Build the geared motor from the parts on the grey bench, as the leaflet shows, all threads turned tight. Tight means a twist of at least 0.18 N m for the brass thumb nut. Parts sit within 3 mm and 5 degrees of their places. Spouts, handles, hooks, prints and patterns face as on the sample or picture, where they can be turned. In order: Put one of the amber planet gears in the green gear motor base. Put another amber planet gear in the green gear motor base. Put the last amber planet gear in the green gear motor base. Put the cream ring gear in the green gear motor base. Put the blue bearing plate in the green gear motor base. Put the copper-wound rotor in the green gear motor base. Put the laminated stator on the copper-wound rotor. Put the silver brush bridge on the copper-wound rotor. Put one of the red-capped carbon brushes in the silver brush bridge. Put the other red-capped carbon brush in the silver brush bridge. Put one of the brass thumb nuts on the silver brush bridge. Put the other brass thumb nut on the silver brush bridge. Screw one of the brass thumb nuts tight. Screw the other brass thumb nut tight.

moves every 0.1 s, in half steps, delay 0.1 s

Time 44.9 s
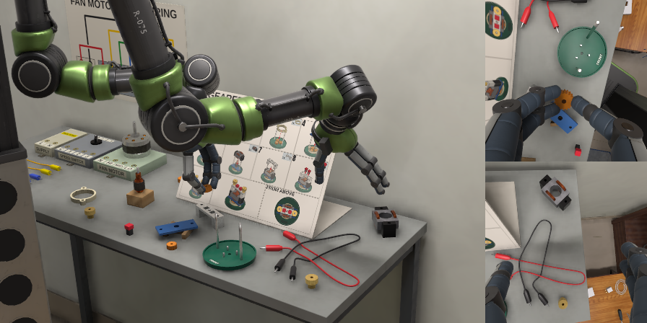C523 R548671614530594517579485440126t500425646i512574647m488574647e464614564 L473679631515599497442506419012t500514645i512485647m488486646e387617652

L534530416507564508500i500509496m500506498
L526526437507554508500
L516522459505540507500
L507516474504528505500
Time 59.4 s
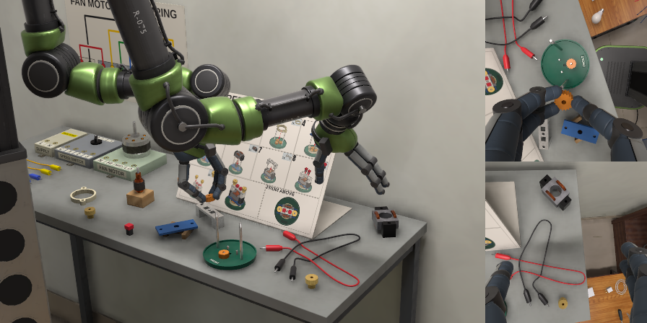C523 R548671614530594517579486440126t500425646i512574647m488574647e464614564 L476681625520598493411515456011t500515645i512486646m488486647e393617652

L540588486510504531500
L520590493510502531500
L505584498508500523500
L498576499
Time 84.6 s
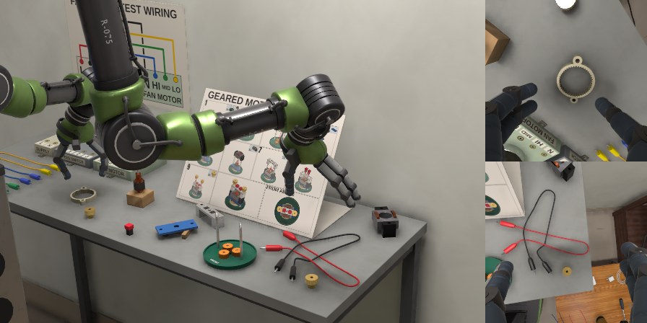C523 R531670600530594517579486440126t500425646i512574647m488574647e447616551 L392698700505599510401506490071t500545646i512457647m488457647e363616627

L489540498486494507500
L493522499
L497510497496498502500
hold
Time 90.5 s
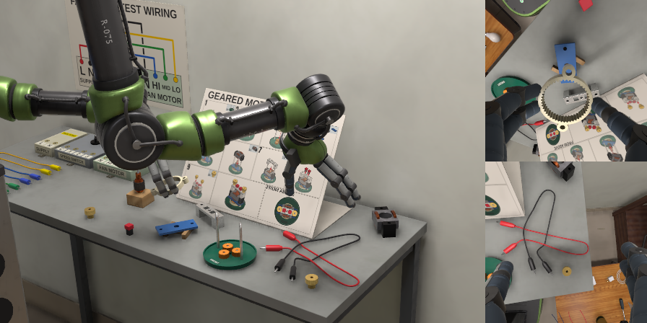C523 R531670600530594517579486440126t500425646i512574647m488574647e447616551 L453682646530595506492496600059t500538645i512463646m488463646e353616632

L610496405510582519500
L602500411510578525500
L592504423510574528500
L581506433508570531500
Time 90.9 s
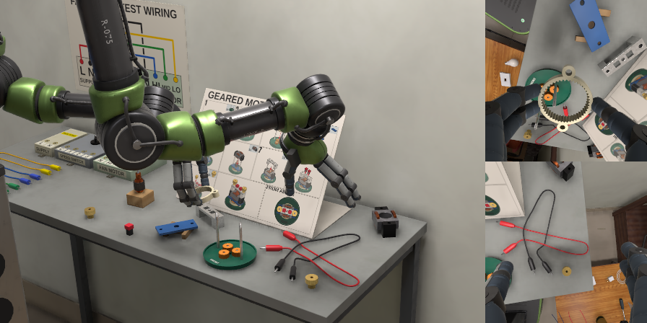C523 R531670600530594517579486440126t500425646i512574647m488574647e447616551 L471682631521598500536492593059t500538645i512463646m488463646e369617630

L565508445505560531500
L551508457502550528500
L532510472503534521500
L517510483501520514500
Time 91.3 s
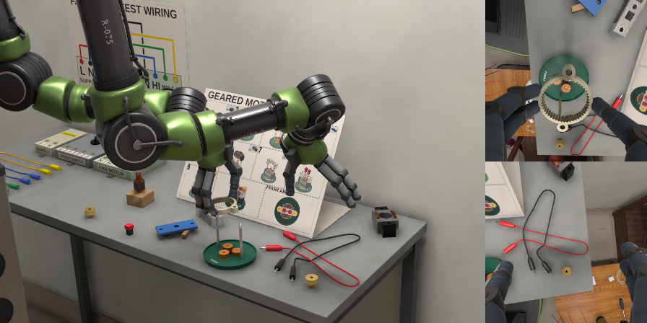C523 R531670600530594517579486440126t500425646i512574647m488574647e447616551 L482683621504600499566498575059t500538645i512463646m488463646e385615627

hold
L500504497
hold
hold
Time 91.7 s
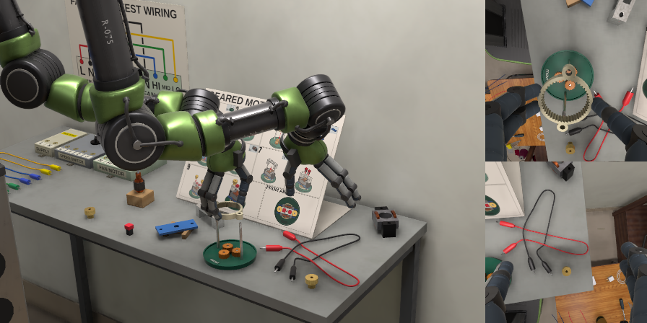C523 R531670600530594517579486440126t500425646i512574647m488574647e447616551 L484685619498600500572502569059t500538645i512463646m488463646e390613626

hold
hold
L499502501499502499500
L501504501
L500508503
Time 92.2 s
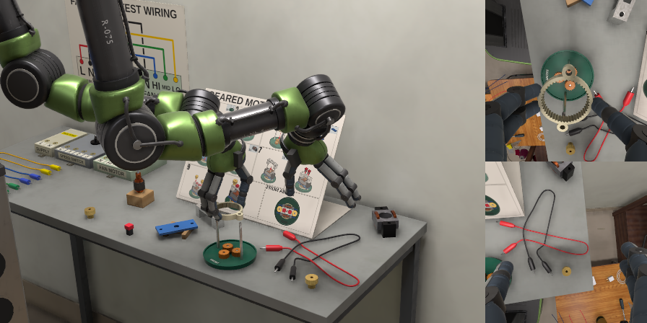C523 R531670600529594517579486440126t500425646i512574647m488574647e447616551 L484685619498600499572502569059t500538645i512463646m488463646e390613626

L499510501
L497510500
L497512500
L499512499
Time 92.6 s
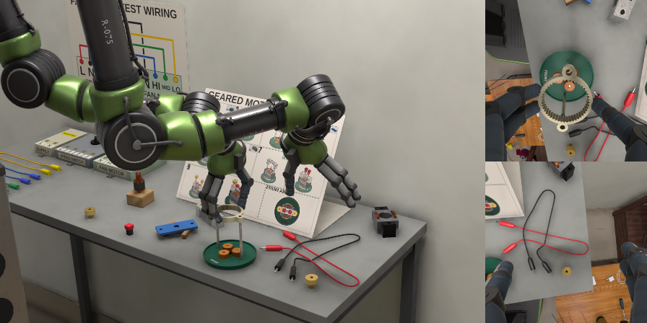C523 R531670600530594517579486440126t500425646i512574647m488574647e447616551 L485687619498600499573502569059t500538645i512463646m488463646e390613626

L499512499
L497510500
L497510500
hold
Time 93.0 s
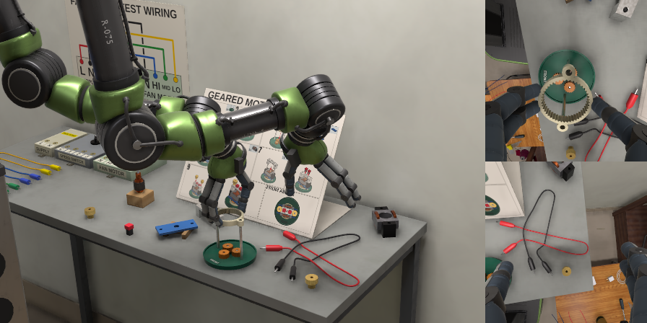C523 R531670600530594517579486440126t500425646i512574647m488574647e447616551 L485689619498600499573502569059t500538645i512463646m488463646e391613625

L497504500
hold
hold
hold
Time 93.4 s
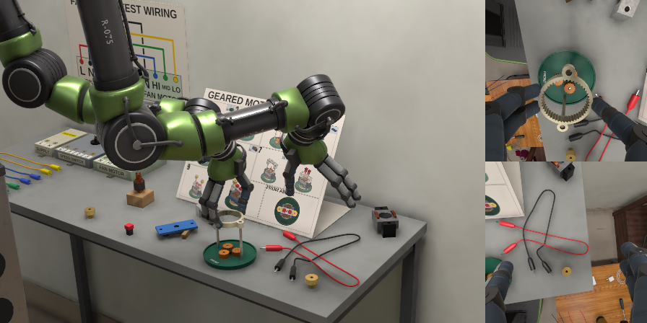C523 R531670600530594517579486440126t500425646i512574647m488574647e447616551 L485690619498600499573502569059t500538645i512463646m488463646e391613625

L497506500
L497514500
L497528500
L499540501
L497552500
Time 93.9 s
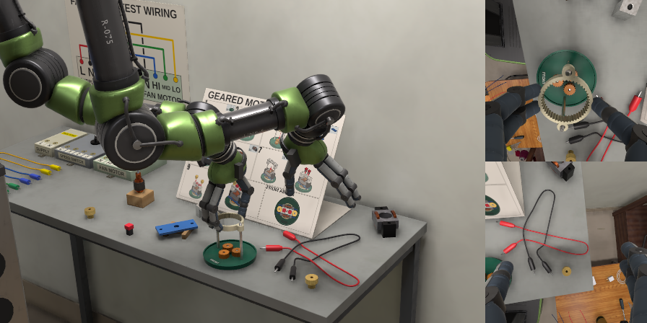C523 R531670600530594517579486440126t500425646i512574647m488574647e447616551 L485692619498600499573502569059t500538645i512463646m488463646e391613625

L497556500
L497556500
L497552500
L497546500
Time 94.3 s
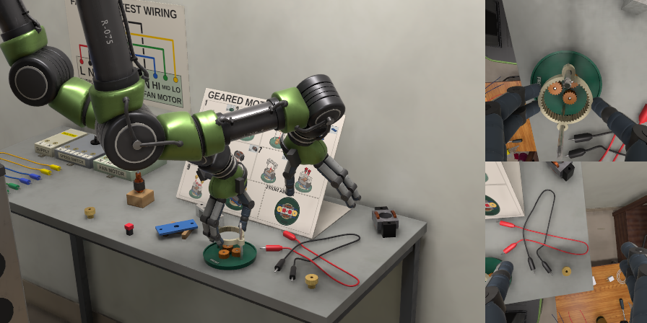C523 R531670600530594517579486440126t500425646i512574647m488574647e447616551 L485701619498600499573502569059t500538645i512463646m488463646e394612625

L497540500
L497532500
L497526500
L497518500
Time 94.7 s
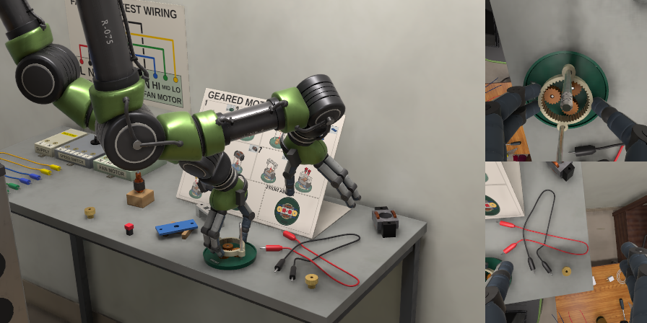C523 R531670600530594517579486440126t500425646i512574647m488574647e447616551 L485707619498600499573502569059t500538645i512463646m488463646e398611624

L499510501
L499504501
hold
L497500500
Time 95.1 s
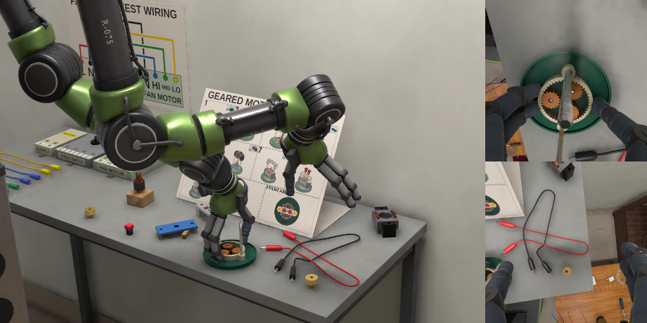C523 R531670600530594517579486440126t500425646i512574647m488574647e447616551 L485709619498600499573502569059t500538645i512463646m488463646e400610624

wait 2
Lt500496500i500504500m500504500
Lt500499500i500500501m500500501
Lt500502500i500498500m500498500
Lt500503500i500498500m500498500
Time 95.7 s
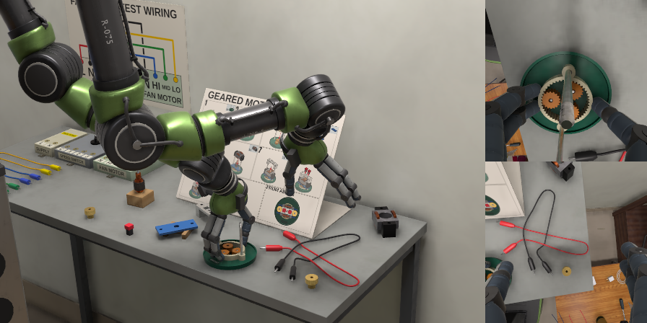C523 R531670600530594517579486440126t500425646i512574647m488574647e447616551 L485709619498600499573502569060t500539645i512462647m488462647e400610624

Lt500504500i500497499m500497499
hold
Lt500503500
Li500499500m500499500
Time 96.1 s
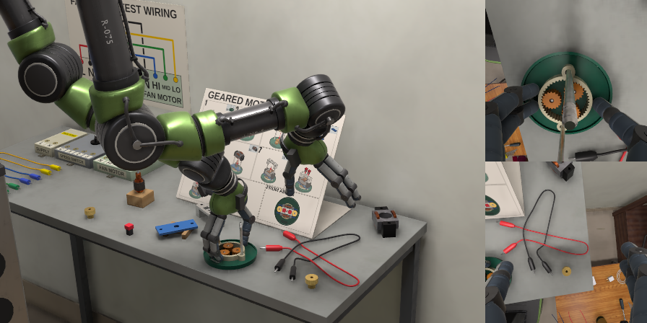C523 R531670600530594517579486440126t500425646i512574647m488574647e447616551 L485709619498600499573502569065t500541645i512459646m488459646e399610624

Lt500502500
Lt500502500
hold
hold
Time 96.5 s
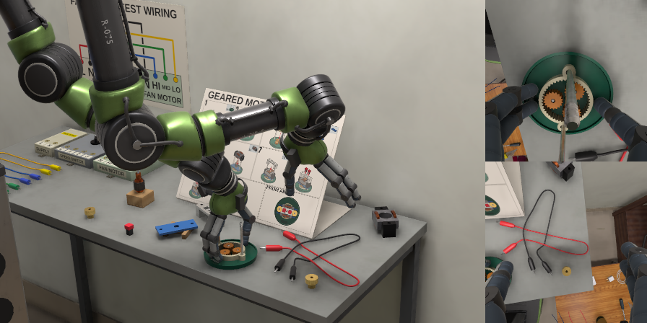C523 R531670600530594517579486440126t500425646i512574647m488574647e447616551 L485709619498600499573502569068t500543645i512458646m488458646e400610624

L497496500
L497488500
L497470500
L497444500t500499500
L497418500
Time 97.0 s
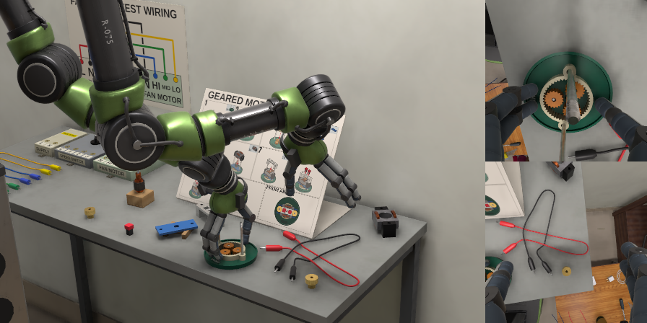C523 R531670600529594517579486440126t500425646i512574647m488574647e447616551 L485708619498600499573502569069t500544645i512458646m488458646e399610624

L497396500
L497392500
L497404500
L497430500
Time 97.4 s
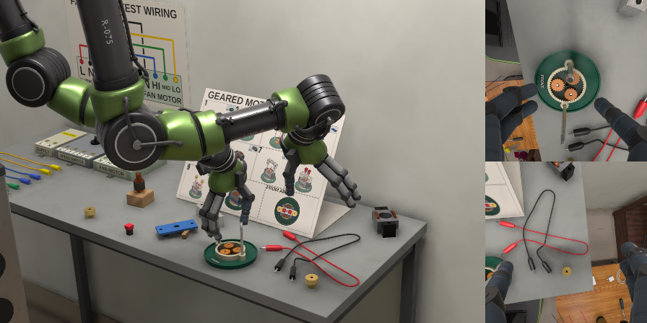C523 R531670600530594517579486440126t500425646i512574647m488574647e447616551 L485696619499600499573502569068t500543645i512458646m488458646e392613625

L497458500
hold
hold
hold
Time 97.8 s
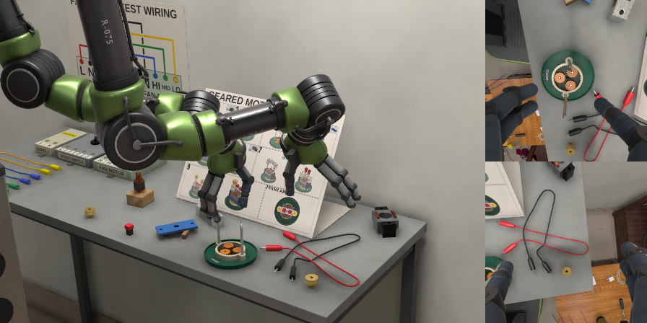C523 R531670600529594517579486440126t500425646i512574647m488574647e447616551 L485685619498600499573502569068t500543645i512458646m488458646e390613626

hold
L494496500500498494500t500496500i500504500m500504500
L492494503499494489500t500495500i500505500m500505500
L484490510499486477500t500495500i500505500m500505500
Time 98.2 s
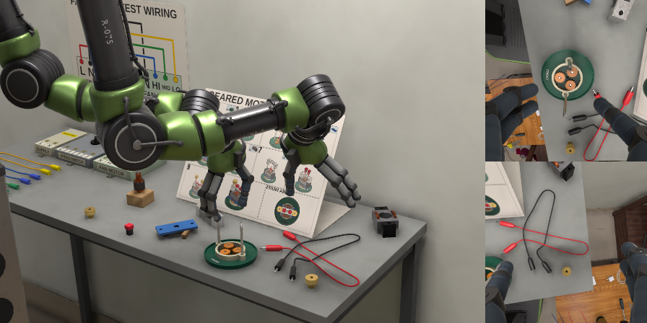C523 R531670600530594517579486440126t500425646i512574647m488574647e447616551 L485685619499600499572501569065t500542645i512459646m488459646e390613626

L474486517497476468500t500495500i500505500m500505500
L461484527495464458500t500495500i500505500m500505500
L446486537491452452500t500497500i500502500m500502500
L427494553489438458500t500498500i500502500m500503500
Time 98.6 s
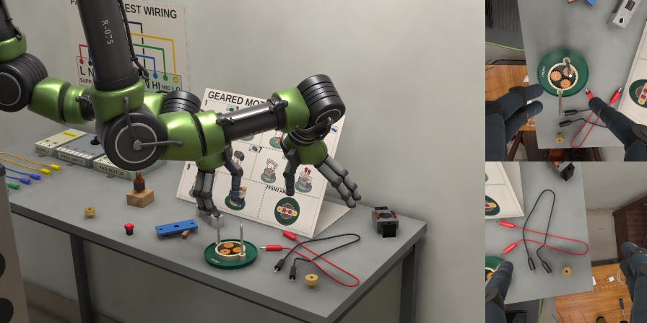C523 R531670600529594517579486440126t500425646i512574647m488574647e447616551 L481683622516599498562491578053t500536645i512465646m488465646e380615628

L412506566485428468500t500497500i500502500
L403526577483422483500t500500501i500500501m500501500
L400546583483418495500t500497500i500503500m500502500
L404562578484420510500t500501500i500501500m500501500
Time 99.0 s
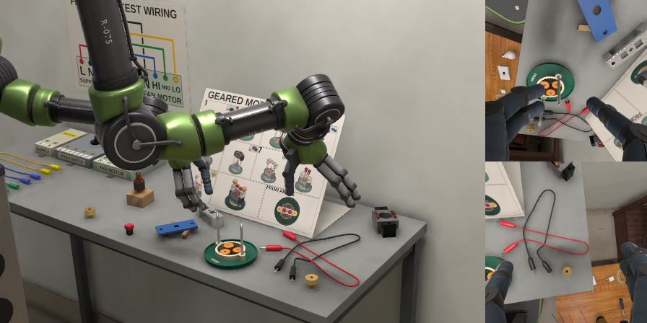C523 R531670600530594517579486440126t500425646i512574647m488574647e447616551 L469685632533594500528491596051t500534646i512466647m488467647e364617631

L412572572484424521500
L426574560486432531500t500501500
L441572549488442538500
L457562537490454539500
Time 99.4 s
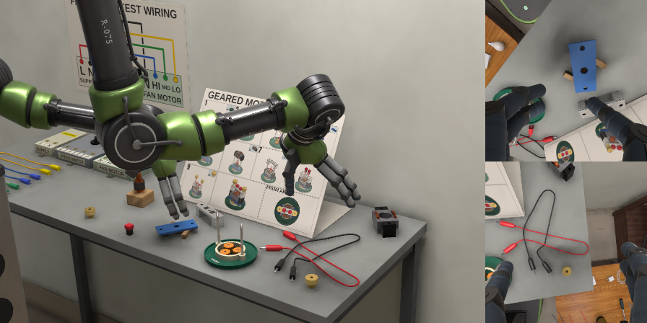C523 R531670600530594517579486440126t500425646i512574647m488574647e447616551 L456696643523597503489500599050t500534645i512467647m488467647e362617631

L469550526491464537500
L480536517493474529500
L486524509496484520500
L493512505498492511500
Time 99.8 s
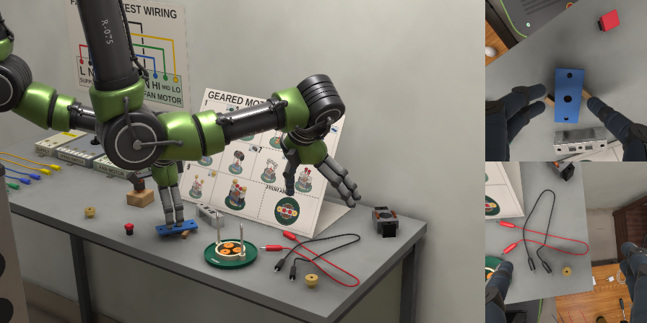C523 R531670600530594517579486440126t500425646i512574647m488574647e447616551 L451704647504600501470501595050t500534645i512467647m488467647e372616631

L496504502499496507500
hold
hold
hold
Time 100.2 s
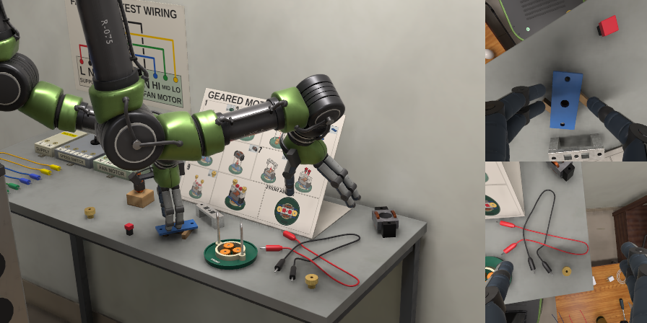C523 R531670600530594517579486440126t500425646i512574647m488574647e447616551 L450705648500600500467500594050t500534645i512467647m488467647e376616631

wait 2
L501502501
L506504502
L514510505
L520512507
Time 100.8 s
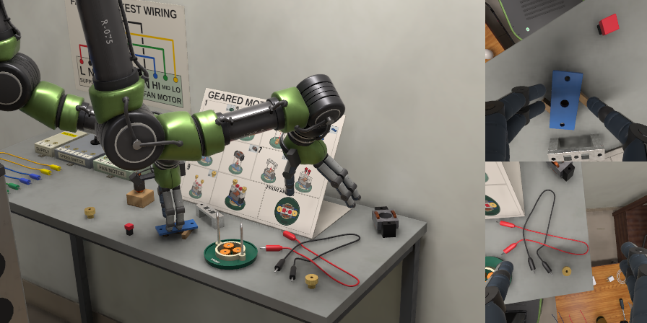C523 R531670600530594517579486440126t500425646i512574647m488574647e447616551 L451705648500600500467500594050t500534645i512467647m488467647e377616631

L517518505
L510522504
L504520501
L500516500
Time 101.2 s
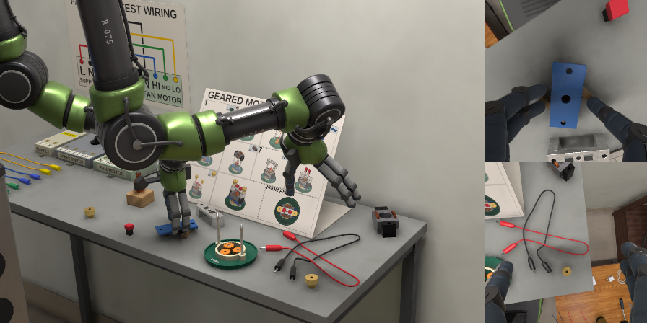C523 R531670600530594517579486440126t500425646i512574647m488574647e447616551 L453708649500600500467500594050t500534645i512467647m488467647e381615631

hold
Lm500499500
hold
Lm500499501
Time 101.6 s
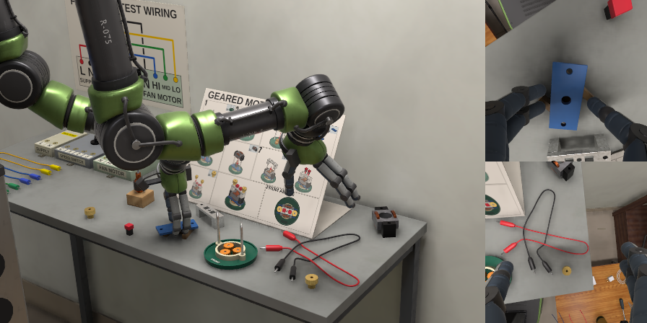C523 R531670600530594517579486440126t500425646i512574647m488574647e447616551 L454709649500600501467499594050t500534645i512467647m488467646e382615631

hold
Lt500500501
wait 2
Lt500497501i500503500m500502501
L497510500t500495500i500505500m500504501
hold
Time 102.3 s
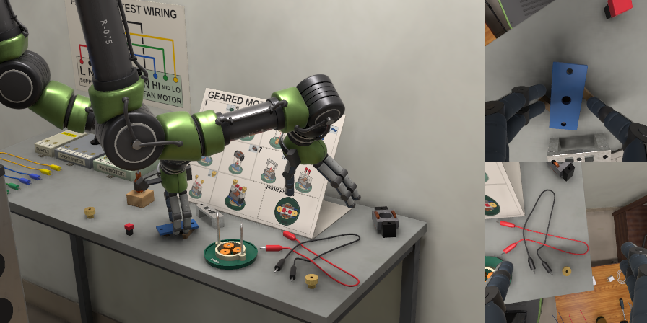C523 R531670600530594517579486440126t500425646i512574647m488574647e447616551 L454709649500600501467499594049t500534646i512468647m488467646e382615631

Lt500495500i500505500m500505500
Lt500495500i500505500m500505500
Lt500495500i500505500m500505500
Li500505500m500504500
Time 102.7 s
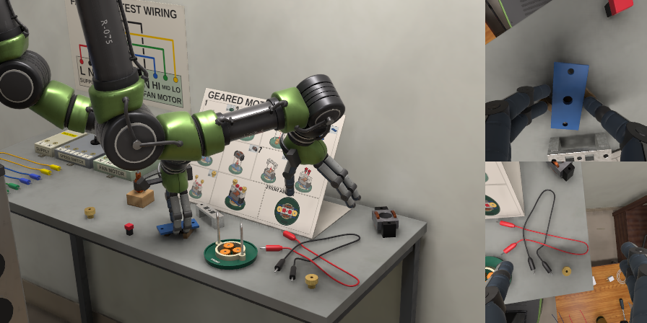C523 R531670600530594517579486440126t500425646i512574647m488574647e447616551 L454709649500600501467499594040t500529645i512474647m488471646e383615631

Lt500496500i500505500m500504500
Lt500501501i500500499m500504501
Lm500504501
Lt500497500i500504499m500501500
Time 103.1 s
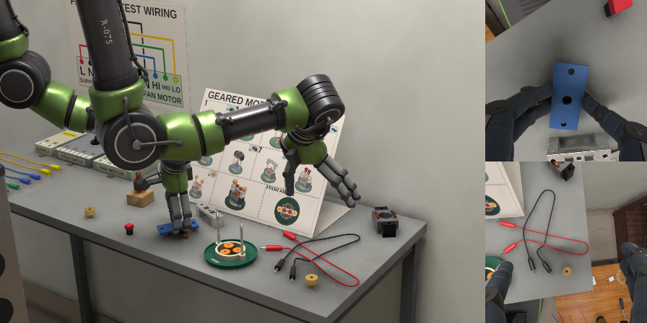C523 R531670600530594517579486440126t500425646i512574647m488574647e447616551 L454709649500600501467499594034t500527645i512476647m488475646e383615631

Lt500494498i500506499m500502499
hold
L496504499t500494499
L494494498499500499500
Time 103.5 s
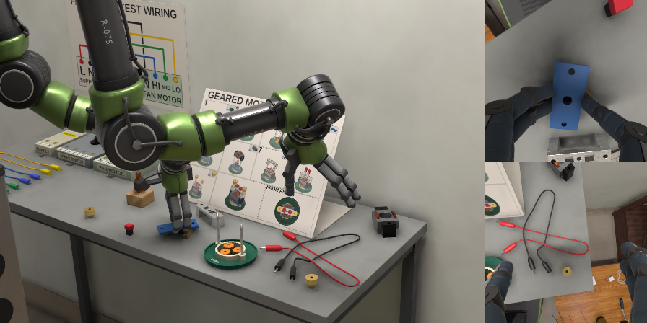C523 R531670600530594517579486440126t500425646i512574647m488574647e447616551 L454709649500600501467499594033t500527644i512477646m488476646e383615631

L496478496498504496500
L500460494501508490500t500496499
L506446487504518477500t500497499i500505499m500502500
L514436478509528465500t500497500i500504500m500503500
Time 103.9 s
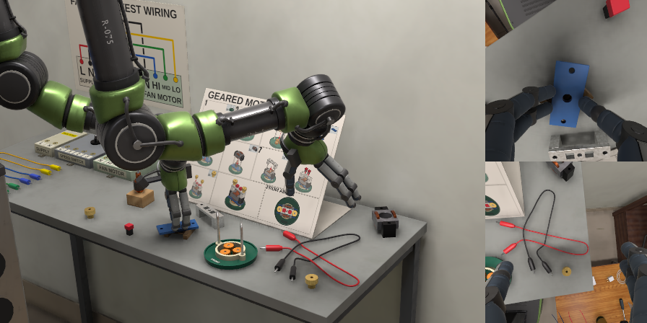C523 R531670600529594517579486440126t500425646i512574647m488574647e447616551 L454707649502600500468500595027t500523644i512480646m488477645e380616631

L525428466512540460500t500496500i500504500m500504500
L529432464512542462500t500498502i500502501m500503501
L522452472t500498501i500503501m500502501
L513476485505516486500t500498501i500503501m500503501
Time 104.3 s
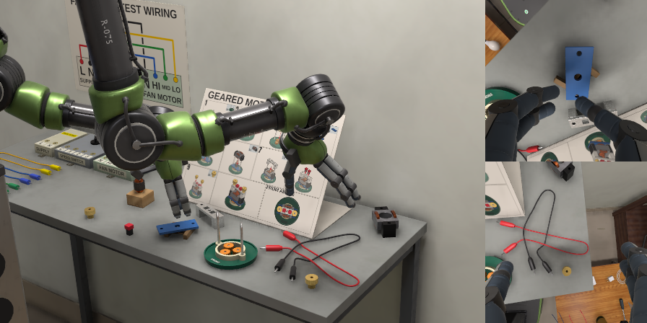C523 R531670600530594517579486440126t500425646i512574647m488574647e447616551 L458696645520598504485499599020t500519644i512484646m488480646e367617631

Lt500496500i500504500m500504500
L501498499t500496500i500505500m500505500
Lt500496500i500505500m500505500
Lt500496500i500505500m500504500
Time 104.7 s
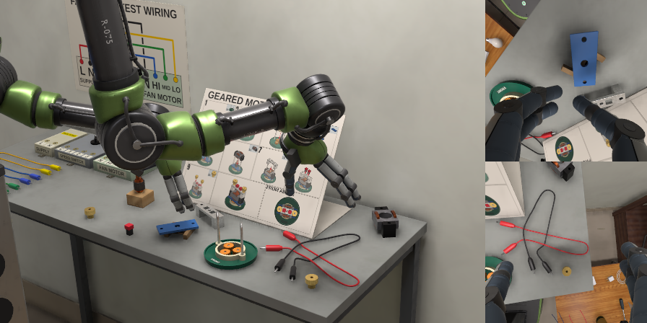C523 R531670600530594517579486440126t500425646i512574647m488574647e447616551 L460693643526596504492498600013t500516645i512488646m488484646e364617631

L497498500t500496500i500505500m500505500
Lt500496500i500505500m500505500
Lt500496500i500504500m500505500
Lt500503500i500493500m500497500
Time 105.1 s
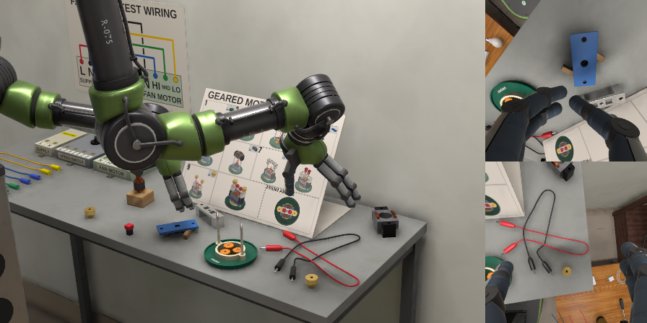C523 R531670600530594517579486440126t500425646i512574647m488574647e447616551 L460693643526596504492498600003t500512645i512493647m488489647e364617631

L494498500499498501500t500513500i500483500m500487500
L490496502498494506500t500521500i500476500m500479500
L478500507495488512500t500520500i500478500m500480500
L467510513494482519500m500486500
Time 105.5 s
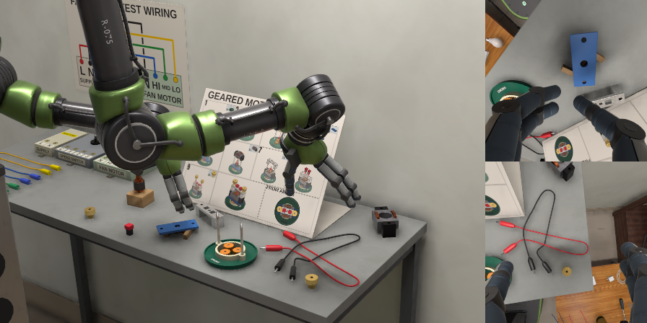C523 R531670600530594517579486440126t500425646i512574647m488574647e447616551 L460693643526597504492498600016t500518645i512485647m488484647e364617631

L457528518492478525500
L455544521492476527500
L459552520492478527500
L466552515496480526500
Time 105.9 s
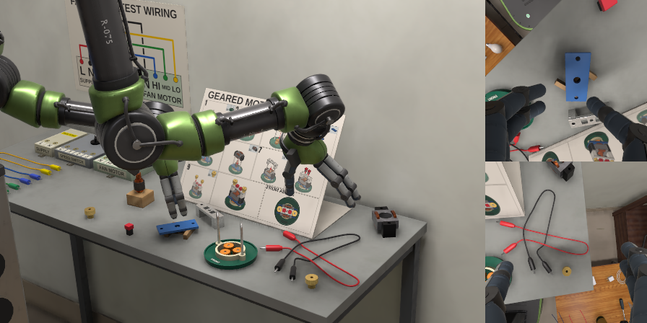C523 R531670600530594517579486440126t500425646i512574647m488574647e447616551 L454696645514599502481501598050t500534645i512467647m488467647e367617631

L477540511497486521500
L485528505498490514500
L492516503
L493508502499498504500
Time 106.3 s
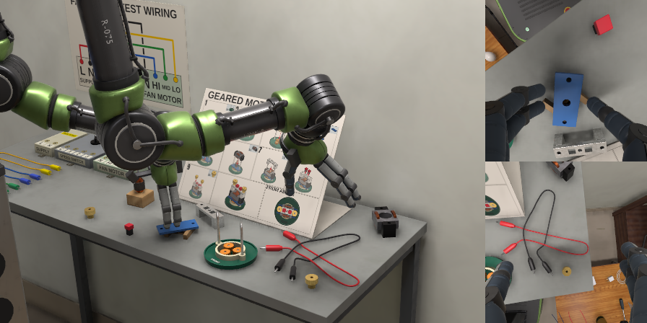C523 R531670600530594517579486440126t500425646i512574647m488574647e447616551 L450703647502600500473500596050t500534645i512467647m488467647e373616631

hold
hold
hold
hold
L499504499
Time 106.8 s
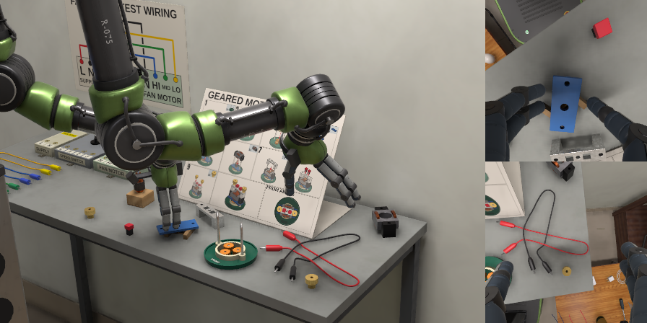C523 R531670600530594517579486440126t500425646i512574647m488574647e447616551 L449705648500600500472500596050t500534645i512467647m488467647e374616631

L499508499
L499516499
L499520499
L499522499
